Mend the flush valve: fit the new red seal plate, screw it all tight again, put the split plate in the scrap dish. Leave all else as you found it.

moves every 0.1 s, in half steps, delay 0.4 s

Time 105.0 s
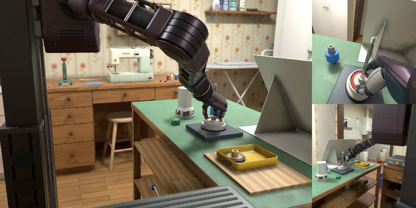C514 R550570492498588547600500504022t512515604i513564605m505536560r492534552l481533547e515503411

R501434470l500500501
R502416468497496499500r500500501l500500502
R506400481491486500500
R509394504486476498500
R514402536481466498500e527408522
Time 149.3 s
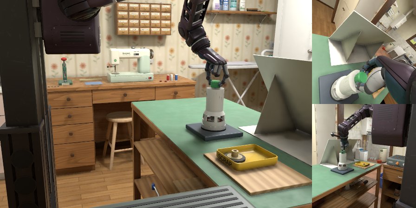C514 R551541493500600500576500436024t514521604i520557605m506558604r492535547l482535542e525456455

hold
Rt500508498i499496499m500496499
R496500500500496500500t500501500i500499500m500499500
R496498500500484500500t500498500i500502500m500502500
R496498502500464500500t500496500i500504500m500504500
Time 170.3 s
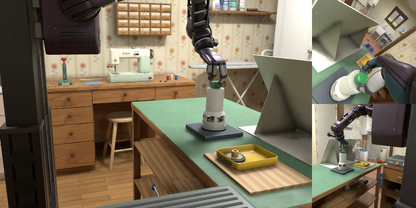C514 R551541493500600499548499413024t512520604i520557605m506557605r491535547l482535543e523455464

R496498502500498500500t500499500i500501500m500501500r500499500
R496498502500488500500t500497500i500502500m501503500r500499500
R496498502500472500500t500496500i500504500m501504500e496486497
R498500501500442500500t500496500m500504500
R498500501500408500500t500498500i500504500r500500501e502478450
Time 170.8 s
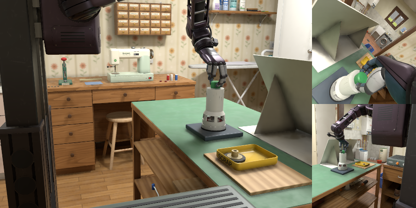C514 R551541493500600499549499413025t513520604i520557605m505558605r491536547l482535543e523455464

R497500499500388500500r500499503l500500502e511500407
R496498500501380502500l500498504e513516379
R496498500501378502500r500499506l501497504e509542359
R496498502501376502500i499500500l501498504e500562350
R498498501500380500500l501499503e489570358
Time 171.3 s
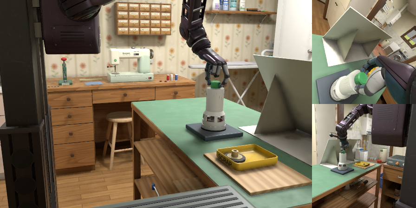C514 R551541493500600499583499444034t513516604i520562605m506563605r491535548l482535543e523452460

R500498500502380499500r500500502e479554383
R500500500502396499500
R501498502502418499500r500500501l500500501
R499498503502438499500
R497498504501444502500
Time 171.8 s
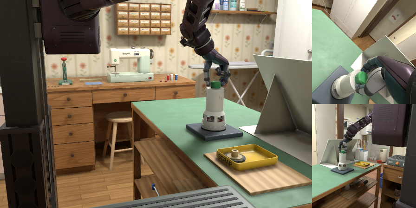C514 R550541493499600498591501542035t513516604i520563605m506563605r491534554l482532549e524462428

R500498500501448502500e498458528
R504496500501456497500
R503498501501460497500
R498500501500460500500
R496500500499458503500
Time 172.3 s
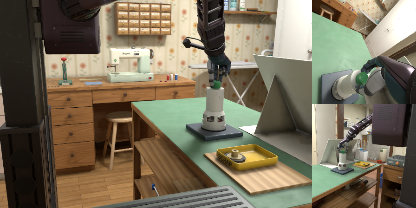C514 R550541493500600498547501588035t513516604i520563605m506563605r491534555l482532550e522459421

R496500502500458500500
R499500503500450500500
R499500503498424501500e513560518
R498500501498396501500
R496500502500380500500e525542572
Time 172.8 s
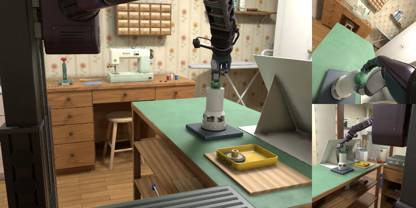C514 R551541493500600499514501599035t513516604i520563605m506563605r491534555l482532550e522466418

R496500502501390502500
R497496504500432500500
R496496502500472500500
hold
hold
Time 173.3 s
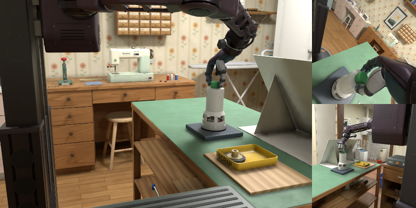C514 R551541493500600499442501582035t513516604i520563605m506563605r491534555l482532550e525479425

R499500503
hold
Rt500504500i500495500m500495500
hold
Rt500504500i500495500m500495500
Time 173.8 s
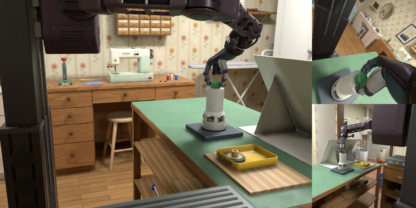C514 R551541493500600500427500568035t513516604i520563605m506563605r491534555l482532550e527481432

Rt500499500i500495500m500494500
Ri500495500m500499500
Rt500503500i500498500m500498499
Rt501510499i500496499m499496498r500500498l500501498
Rt501513498i499495498m499494498l501500498
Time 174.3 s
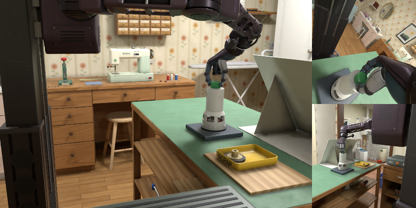C514 R551541493500600499427500568028t513518604i520559605m506559606r491534555l482532550e527481432

R498500501500506500500t501510498m500495498r500500497
R498500501499520498500t501511498i499493498m500493498l501500498
R498500501499542498500r500500498
R498500501499576498500r500500498l500500498e484480437
R497500499502602499500t501513497i499492498m500493498r500500498l500500498
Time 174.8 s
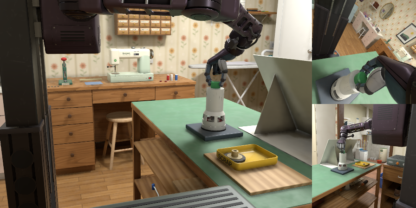C514 R551541493500600499427501568025t513519604i520557605m505557605r492534554l482533548e527481432

R497500499502610499500t501514497m500492498r500500498e474446435
R498500501502602499500t501515496i499491498m500491497r500500498l500501498
R498500501502584499500t502515496r500501498
R496500502502562499500m499491497
R498500501502546499500t503515496r500501499l500501499
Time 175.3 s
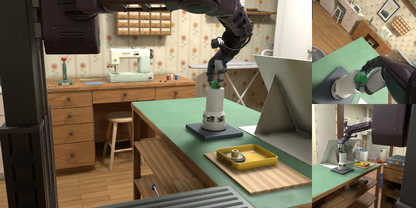C514 R551541493501600498475502597024t512520604i520557605m505557605r492533551l482533546e524478421

R497500499500542500500e498438537
R496500500501540502500e498478510
R494500501501542502500r500501499l500501499
R494502501498566501500e502574459
R497500499500596500500
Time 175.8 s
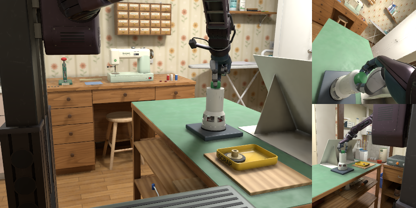C514 R551541493501600499533500594024t512520604i521556605m505556605r492534548l482534544e522461421

R498500501501620497500
R498500501501626497500e525530554
R496500502499626498500e529494593
R496500502500624500500e523456621
R496500502499622498500e511438638
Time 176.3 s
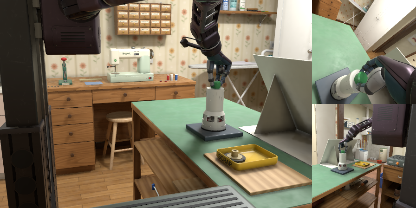C514 R551541493500600499578501562024t512520604i521557606m505557606r492535547l482535543e522467418

R498500501497624499500e498438642
R498500501497624499500e487450634
R496500502498622501500e481466622
R496498502500588500500e483480582
R496498502500542500500
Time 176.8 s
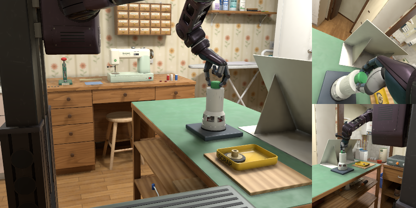C514 R551541493501600500593500464024t512520604i521556605m505557605r492535547l482535543e527464440

hold
hold
hold
R496500502t502510498i499495498m500495498
R496500502498496501500t500502500i500499500m500499500e496492509
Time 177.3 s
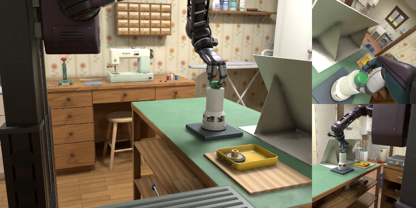C514 R551541493501600500548499412024t512519604i520556605m505556605r492535547l482535543e524456463

R496500502498484501500t500498500i500502500m500502500e494486505
R496500502500464500500t500496500i500504500m500504500
R498500501500432500500t500495500i500507500m500507500r500500501l500499501
R498498501500402500500t500497500m500507500l500500502e506488436
R496498500498384501500t500499500m500504500r500499505l500499503e510498408
R496500500501378502500t500501500i499500500m500500499r500499504l501498505e513524375
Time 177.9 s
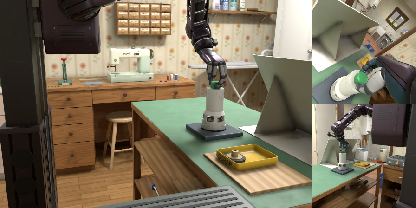C514 R551541493501600499552499414026t512518604i521557606m505557606r492535547l482535543e523454464

R496500502501378502500e509550354
R498498501501380502500m500499500r500500502l500500502e499570346
R500498500500380500500l500500501e485570360
R499498498502384499500r500500502l500500502e477552393
R498498501502398499500
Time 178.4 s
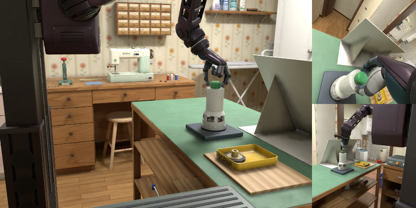C514 R551541493500600499597500478037t512515604i520564606m505564605r492534551l482534546e525453447

R499498503502418499500r500500502
R497500504501428502500
R499500503501438502500e499450530
R504496500502448499500
R505496502501456497500
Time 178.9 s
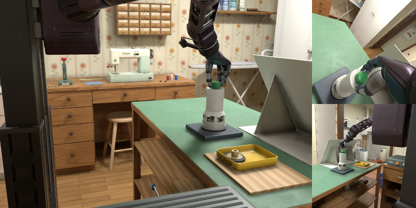C514 R550541493500600498573501568035t512515604i520563606m505563605r492534554l482533550e522465419

R500498500502458499500e501568462
R497500499500458500500e500584460
R497500499500458500500
R496500502498438501500
R497500504498410501500
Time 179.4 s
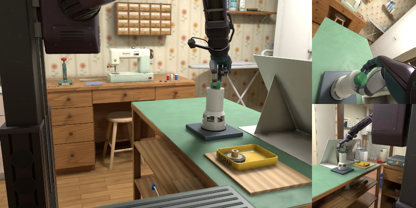C514 R551541493501600499531501595035t512515604i520563606m505563605r492534555l482533550e522459421

R497498504500416500500
R497498504503452501500
Re499520503
hold
R497500499499500498500
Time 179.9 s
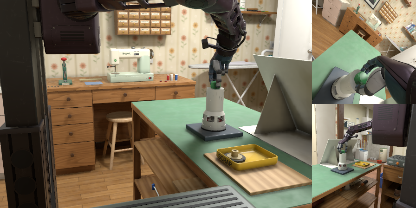C514 R551541493500600498483502598035t512515604i520563606m505563605r492534555l482533550e523477418

hold
Rt500505500i500494500m500495500
hold
Ri500494500m500495500
Rt500501500i500496500m500495500
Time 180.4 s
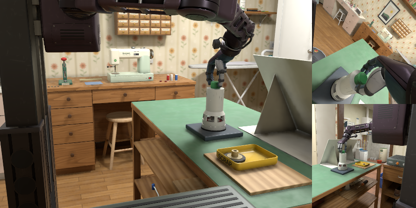C514 R551541493500600500462500593035t512515604i520563606m505563605r492534555l482533550e524482421

Rt500499500i500499500m500497500
Rt501513497i499493498m500494498r500500499l500500499
Rt503525492i499487496m500489495r500500497l500500498
Rl501500498
R498498501500504500500i499487496m500489495l501500498
R496500502500518500500i498487496r500500498l501501498
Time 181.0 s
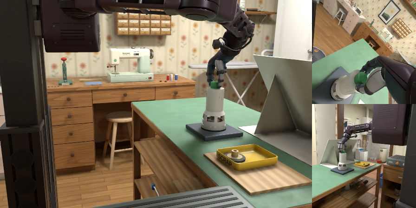C514 R551541493501600499462501593027t512518605i520558606m505558606r492534555l482533550e524482421

R496502502500538500500t501522493r500500498l500500498
R498502501499566498500t502522493m499489496r500500498l500500498
R500502500499586498500t503526491i497487496m499487495r500500498l500500498
R500502500502584499500t504528489i497485495m499486494r500500498e491432482
R498502501502572499500t505531487i497483494m499484493r500500498l500500498e497422504
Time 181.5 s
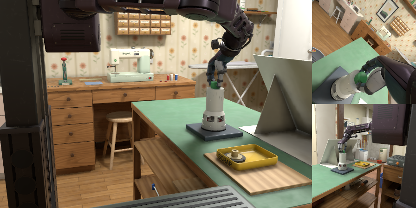C514 R551541493500600499469501595023t512521604i521556605m506557605r492534552l483534547e524482420

R498502501500564500500r499501498l500501498
R498502501500568500500
R498502501500576500500e499516494
R498502501502586499500
R500502500502596499500
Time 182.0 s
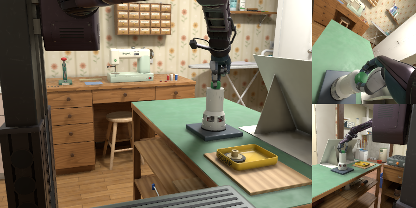C514 R551541493501600499532501595022t512522604i520556605m504557605r492534549l482534544e522470415

R500502500500604500500t504530488r500501499e520530544
R498502501499608498500e527504571
R498502501497608499500e528470596
R497502499499608498500e522440614
R498502496499600498500t510530488l500501500e512436617
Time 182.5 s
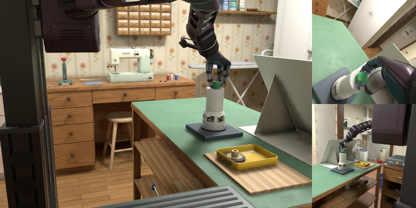C514 R551541493500600500585500552022t512522604i520556605m504557605r491535548l482535543e522473417

R497500495497566499500
Rt516530488i497486495m500481492e500484536
Rt519530488i497488495
Rt520530488i496487495
Rt518529488i496487495
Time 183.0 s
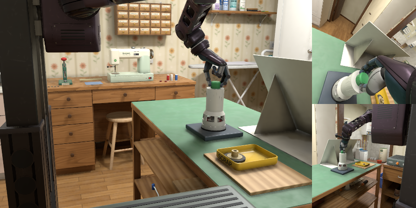C514 R551542494501600500595499470020t502523603i521553605m505559605r491536547l482535543e528465439

Rt510514497i498494498m498491497
Rt499500500i501500500m499500500e498492505
Rt500498500i500502500m499502500
Rt500496500i499504500m500504500
Rt504488500i500512500m500510499r500500501l500499502
Rt507477501i499526499m499523499r500499503
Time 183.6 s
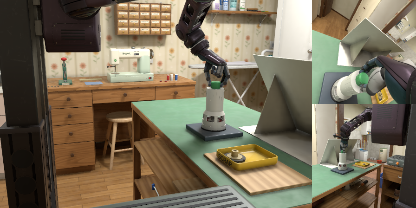C514 R551542494501600500594499465020t502523603i522553605m508559605r491536547l482535543e528463444

Rt508475501i497529499m499523500r500497504l501498505
Rt506482501i497517500m498514500r500499505l500499503
Rt504492500i498507500
Ri500500501r500500503l500500501
Rt502500500l501500501e499492503
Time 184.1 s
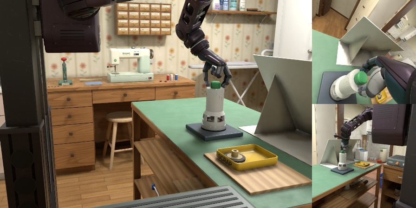C514 R551542492501600499593499464045t505511603i523567605m507571605r491535548l481535544e527462444

Ri500499500r500500502
R497482504r500500502l500500501e493468513
R497458504l500500501e484438517
R486432498500496500500e471410510
R468418489500490500500e466410486
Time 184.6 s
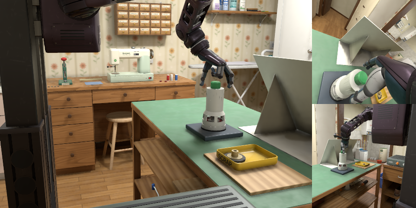C514 R551542493501600499593499464079t512494604i520586605m505585605r492534554l482533548e527461444

R442410478500482500500l500500501e461416457
R423408467500474500500e455426433
R415418464498470501500e452436428
R419434467498470501500l501499500e453448434
R442456478498478501500
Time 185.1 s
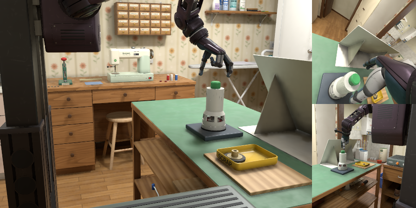C514 R548530492501600500594499467079t513494604i520585605m505585605r492534555l482533549e522446446

R471480492
R491494500
R499500503
hold
hold
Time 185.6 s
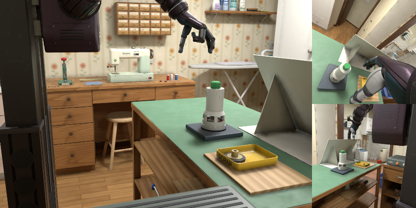C514 R531513484502600500599498488079t513494604i520585605m505585605r492534556l482533550e512432431

hold
hold
hold
hold
hold
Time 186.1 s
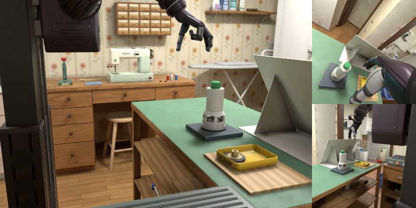C514 R530512484501600499599499489079t513494604i520585605m505585605r492534556l482533550e511431430

hold
hold
hold
hold
hold
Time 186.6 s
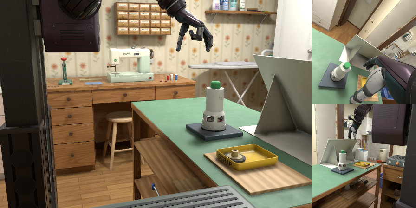C514 R530512484501600499599499489079t513494604i520585605m505585605r492534556l482533550e511431430

hold
hold
hold
hold
hold
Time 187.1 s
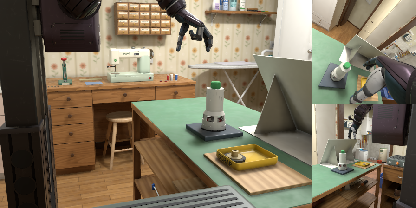C514 R530512484501600499599499489079t513494604i520585605m505585605r492534556l482533550e511431430

done
